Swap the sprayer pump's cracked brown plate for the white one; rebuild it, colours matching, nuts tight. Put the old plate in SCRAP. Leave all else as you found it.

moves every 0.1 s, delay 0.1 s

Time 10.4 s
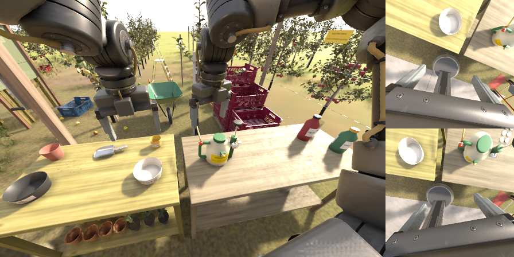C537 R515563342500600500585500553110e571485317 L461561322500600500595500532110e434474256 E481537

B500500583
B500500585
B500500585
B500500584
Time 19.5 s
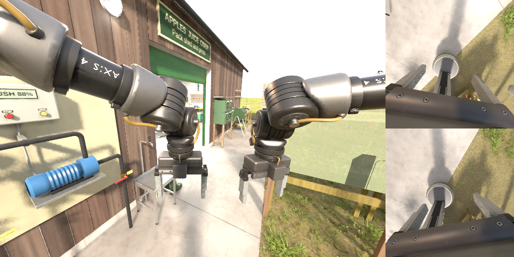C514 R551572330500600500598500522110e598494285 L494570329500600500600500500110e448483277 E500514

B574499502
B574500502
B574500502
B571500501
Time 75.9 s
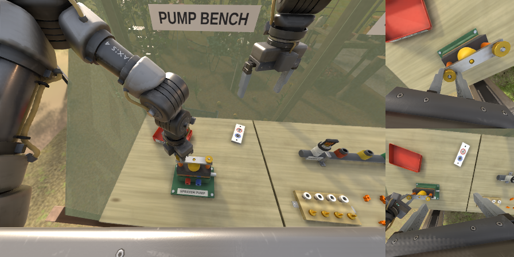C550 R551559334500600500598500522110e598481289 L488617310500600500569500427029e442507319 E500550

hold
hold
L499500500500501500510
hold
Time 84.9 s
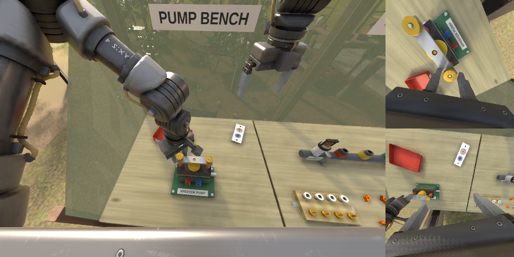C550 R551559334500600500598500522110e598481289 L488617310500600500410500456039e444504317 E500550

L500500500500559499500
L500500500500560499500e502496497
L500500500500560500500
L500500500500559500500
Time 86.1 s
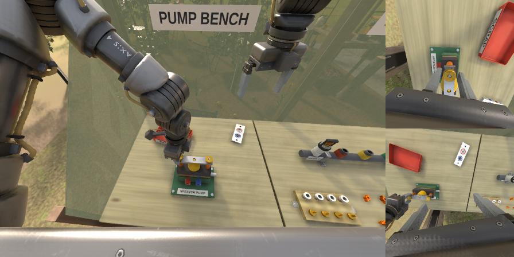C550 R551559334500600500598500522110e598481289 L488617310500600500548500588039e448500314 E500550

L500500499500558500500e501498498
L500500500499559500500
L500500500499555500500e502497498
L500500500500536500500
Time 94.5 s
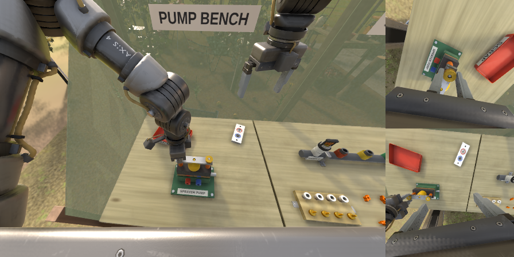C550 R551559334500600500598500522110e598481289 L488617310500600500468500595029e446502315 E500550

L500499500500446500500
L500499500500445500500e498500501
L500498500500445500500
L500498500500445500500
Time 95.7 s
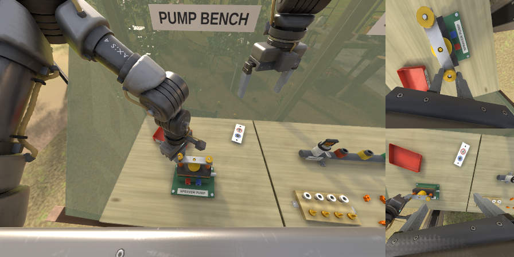C550 R551559333500600500598500522110e598481289 L488617310500600500454500411029e444504317 E500550

L500497500500444500500e498500500
L500497500500445500500
L500497500500445500500
L500499500500449500500e499501501
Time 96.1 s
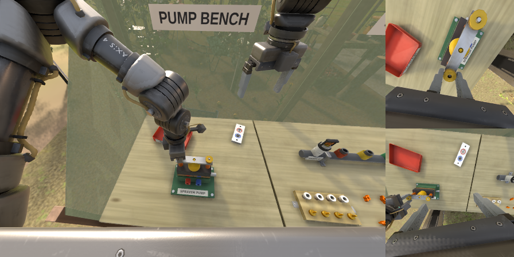C550 R551559334500600500598500522110e598481289 L488616310500600500531500405029e442505318 E500550

L499500500500467500500
L500500500500486500500
hold
hold
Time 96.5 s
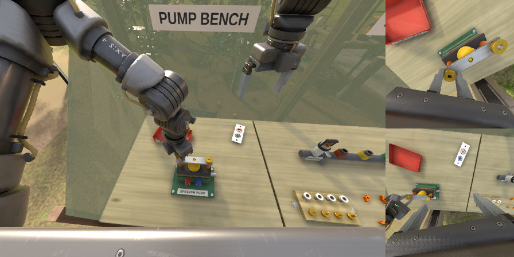C550 R551559334500600500598500522110e598481290 L488616310500600500565500424029e442505318 E500550

hold
L500492500
L500484500
L500478500
L499477500500502500500
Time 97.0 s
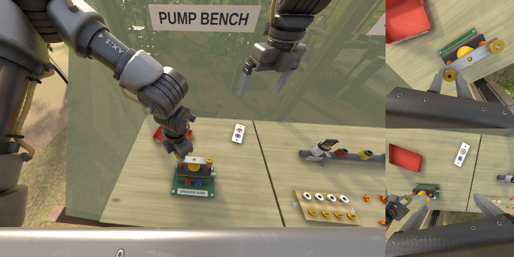C550 R551559334500600500598500522110e598481289 L488612310500600500565500424029e441501316 E500550

L498481504500508500500
L497487509500515500500
L496496514500518500500e495497497
L495503516500518501500
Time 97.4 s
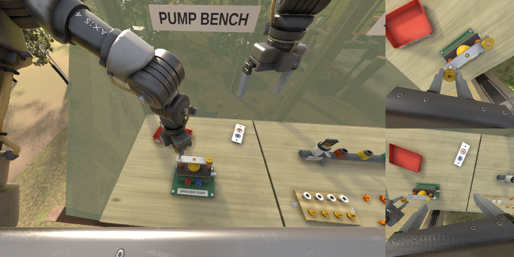C550 R551559334500600500598500522110e598481290 L488605313500600500554500416029e437498314 E500550

L496508517500519500500
L496510515500519500500
L497511514500518500500
L496513513500518500500
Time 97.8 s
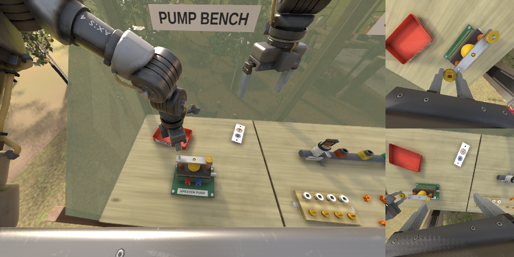C550 R551559334500600500598500522110e598481289 L486609319500600500529500404029e436501316 E500550

L497514512500518500500
L497515511501519500500e503509505
L497514510501519500500e504508504
L497515509500519500500e503509505
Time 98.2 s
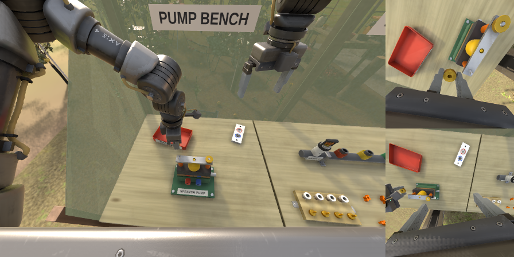C550 R551559333500600500598500522110e598481289 L485614324500600500503500400029e437505318 E500550

L498516508500518500500
L498517508500518500500e499516509
L498517507500519500500e495520511
L498517507500519500500e497519509
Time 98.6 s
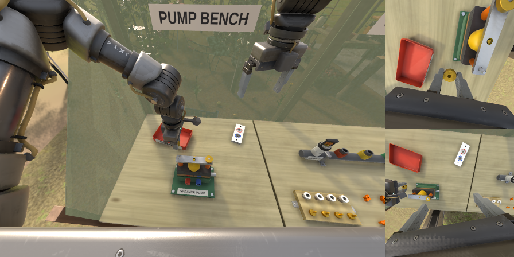C550 R551559334500600500598500522110e598481289 L484621328500600500476500403029e437511322 E500550

L498517506500518500500
L498517505501518500500e499517507
L499517504501519500500e496521509
L499518504500519500500e497520508
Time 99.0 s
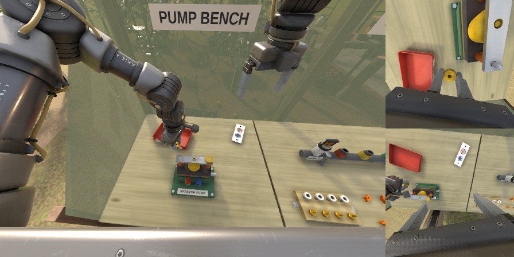C550 R551559334500600500598500522110e598481289 L483629330500600500451500413029e436519325 E500550

L499518504500518500500
L499518503500518500500e501516505
L499518503500519500500e498520506
L499518502500519500500e497520506
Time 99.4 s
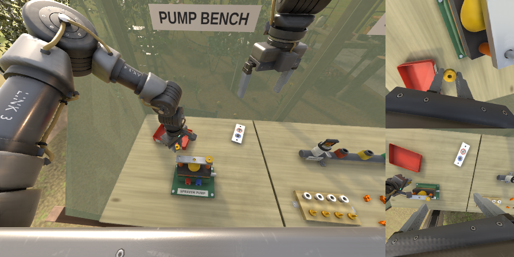C550 R551559333500600500598500522110e598481289 L483636332500600500430500429029e436527327 E500550

L499518502501518500500e502515504
L500518502501518500500e501517504
L500518501500519500500e499520504
L500518502500519500500e498520504
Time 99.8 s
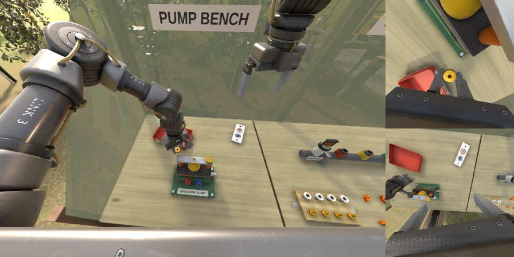C550 R551559334500600500598500522110e598481289 L482644333500600500414500450029e436534329 E500550

L499519501500519500500e499519503
L499518501500518500500e498521503
L500518500500518500500e497520503
L500518500500518500500e499521502
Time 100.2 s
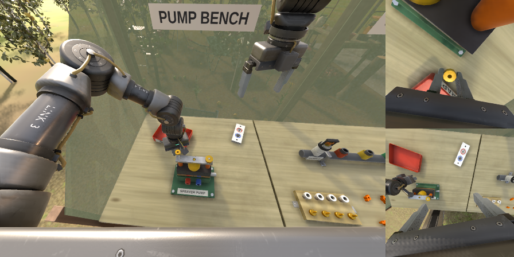C550 R551559334500600500598500522110e598480289 L482651333500600500403500474029e436542330 E500550

L500520500500518500500e497522502
L500520500500517500500e495525502
L500517501501511500500e497522501
Re499501499 L500515499e497519500
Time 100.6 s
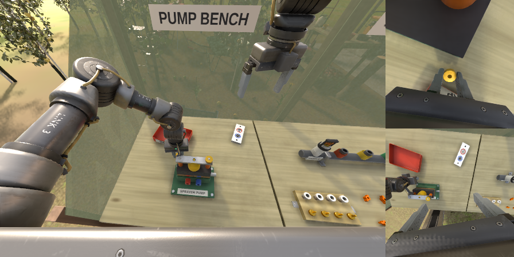C550 R551559334500600500598500522110e598481289 L482660333500600500400500499029e435553331 E500550

L500507500
hold
hold
hold
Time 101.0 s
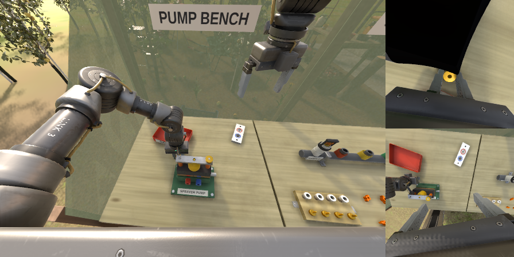C550 R551559334500600500598500522110e598481289 L482662334500600501400500500029e435555331 E500550

hold
L500501500499500500517
hold
hold
hold
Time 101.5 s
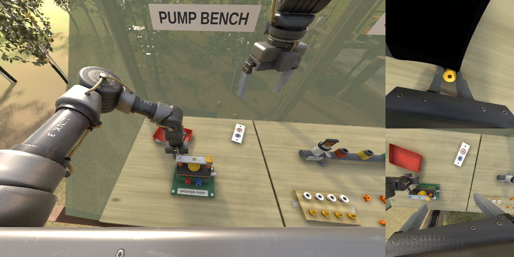C550 R551559334500600500598500522110e598481289 L482662333499600500400499501043e435555331 E500550

hold
hold
R497503497500497500460 L500495500
R493510494500492500460 L500488500
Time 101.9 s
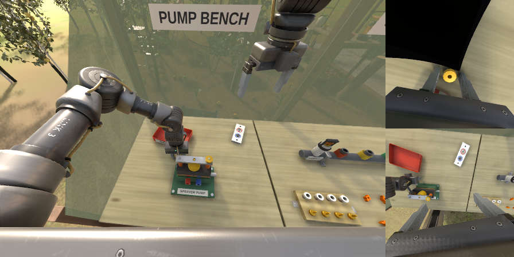C550 R551559333500600500597500523110e598481289 L482662333500600500400500500046e435554331 E500550

R487520490500489500460 L498478501500496499532
R480528485500487500460 L494469503500490500500
R474535481500487500464 L489461508500485500500
R471539478500487500500 L485457511500483500500
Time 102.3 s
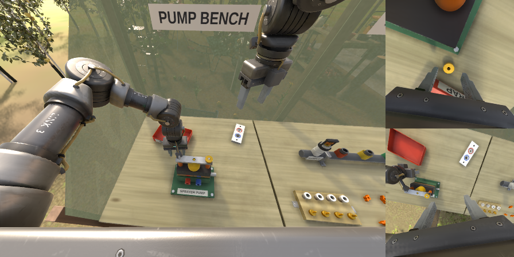C550 R543570328500600500592500540053e596484295 L480650335500600500401500488070e429546331 E500550

R470541477500487500500e482512522 L482455512500482500500e478466494
R470543476500487500500e476513523 L480454514500482500500e478465492
R470543476500487501500e471515525 L479454514500482500500
R470542477500487501500 L479455514500482500500
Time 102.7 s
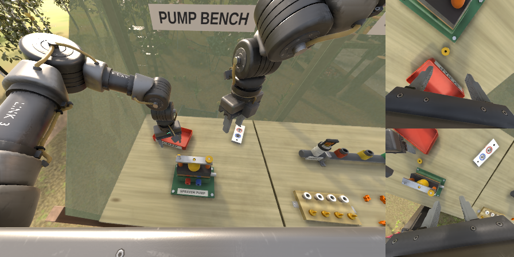C550 R531588318500600500583500556045e586490305 L472631341500600500407500463078e420532327 E500550

R471540478500487501500 L480454515499482500500
R473539479500487500500 L479455515499482500500
R477533482500487500500 L480457515500482501500
R483524486500487500500 L481461513500483501500
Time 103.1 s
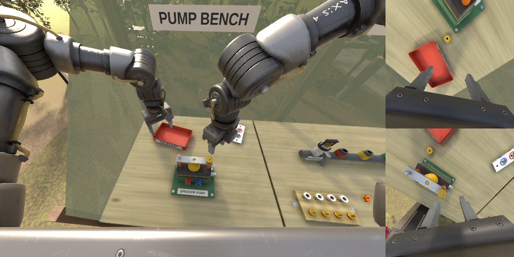C550 R520604309501600500571500571045e571499314 L464613347500600500420500440078e412521322 E500550

R490514492500490501500 L485467511500483500500
R496506496 L489475508500482500500e494483491
L494485505500477500500e501483492
L498494502500468500500e502491496
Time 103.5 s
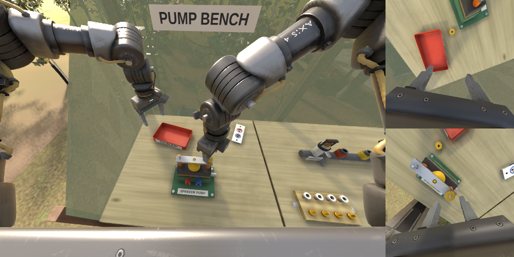C550 R517608307500600500564500577045e567502316 L459602350500600500439500421078e409514318 E500550

L500499500500462500500
R500500501 L500500500500459500500e501501501
L499500500500467500500e503495499
L500500500500483500500
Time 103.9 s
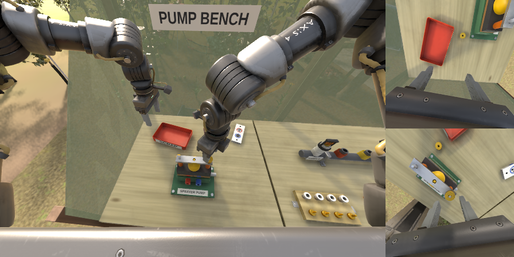C550 R517608307500600500564500576045e568502316 L459602350500600500487500401078e409513318 E500550

hold
hold
hold
R500507500
R500514500500500499500
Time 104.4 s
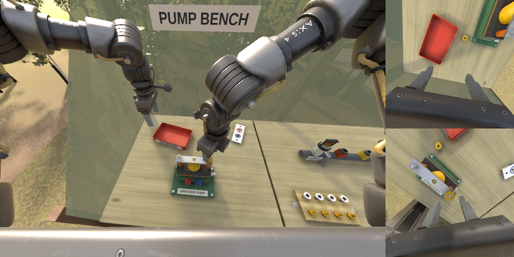C550 R517608308500600500564500576045e567503317 L459602350500600500492500400078e409513318 E500550

R500520500e490513507
R500521501e491514507
R500518500
R500512500
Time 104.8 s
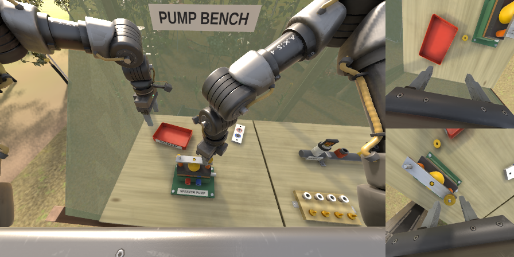C550 R517615308501600500564500576045e564507319 L459602350500600500491500400078e409513318 E500550

R500506499
hold
hold
R500500500500500500460
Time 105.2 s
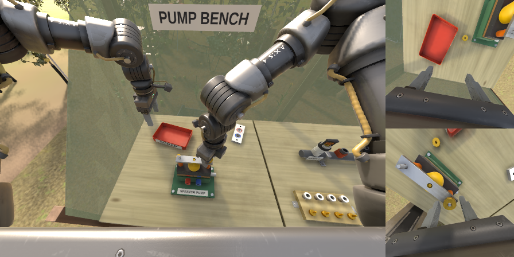C550 R517618308501600500564500576045e563509320 L459602350500600500491500400078e409513318 E500550

R500500500500500500460
R501500500500500500460
R501500500500500500460
hold
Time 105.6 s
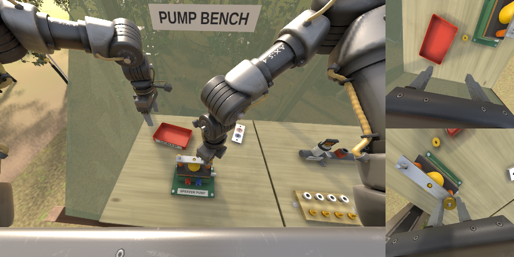C550 R517618308501600500564500576029e563509320 L459602350500600500491500400078e409513318 E500550

hold
R500500500500496500500
R500500500500477500500
R500500500500456500500
R500499500500444500500e499497499
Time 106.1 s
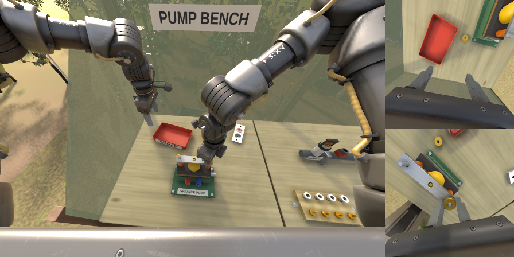C550 R517618308500600500547500588028e564510321 L459602350500600500491500400078e409513318 E500550

R500499500500442500500
R500499500500442500500
R500499500500442500500e498498498
R500499500500442500500
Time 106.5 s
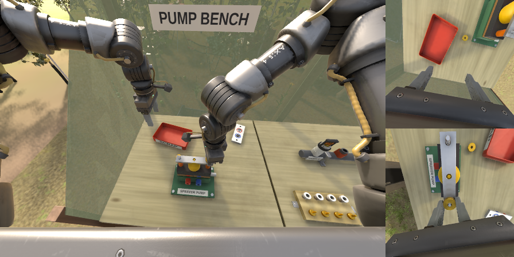C550 R517618308500600500468500595027e563509320 L459602350500600500491500400078e409513318 E500550

R500499499500441500500
R500499499500442500500e500498499
R500499499500442500500
R500499499500442500500
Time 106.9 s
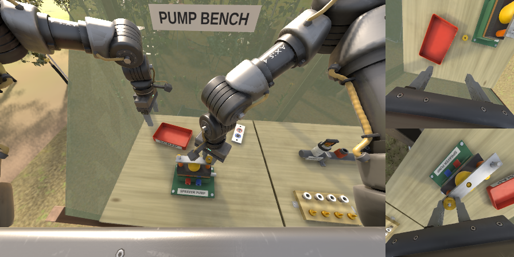C550 R517618308500600500409500541027e563509320 L459602350500600500491500400078e409513318 E500550

R500499499500442500500e500498499
R500499499500442500500
R501499499500443500500
R501499499500443500500e500498499
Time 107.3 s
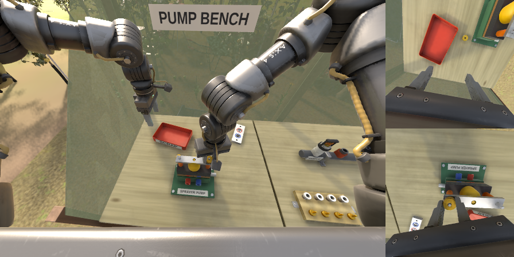C550 R517618308500600500408500460027e563509320 L459602350500600500491500400078e409513318 E500550

R501499499500442500500
R501499499500442500500
R501499499500442500500e499498498
R501499499500442500500
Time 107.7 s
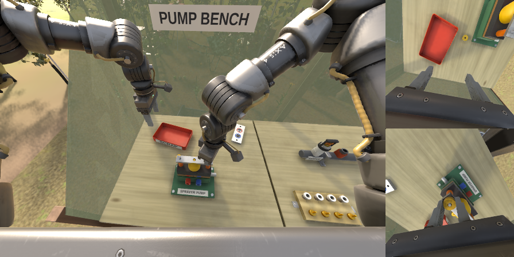C550 R517618308500600500466500406027e563508320 L459602350500600500491500400078e410513318 E500550

R501499499500441500500
R501499499500442500500e499498499
R501499500500443500500
R501499500500442500500
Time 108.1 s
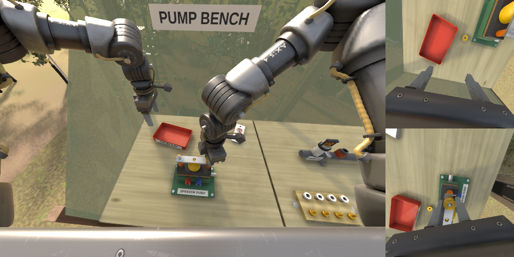C550 R517618307500600500547500411027e563507319 L459602350500600500491500400078e409513318 E500550

R501499500500442500500e499498499
R501499500500442500500
R501499500500442500500
R501499500500442500500e499498498
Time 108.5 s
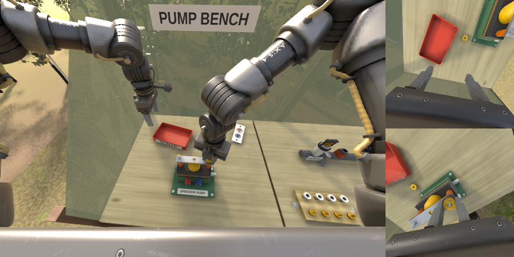C550 R517618308500600500597500474027e563507319 L459602350500600500491500400078e410513318 E500550

R501499500500446500500
R501499500500465500500
hold
hold
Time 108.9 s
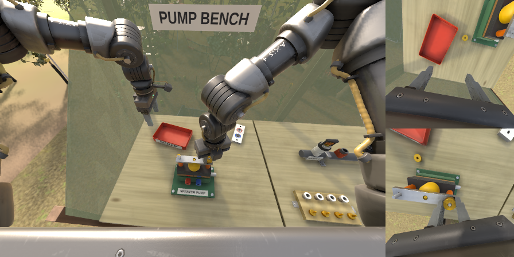C550 R517618308500600500594500535027e562507319 L459602350500600500491500400078e410513318 E500550

hold
R501500500500500500512
hold
hold
L500500500
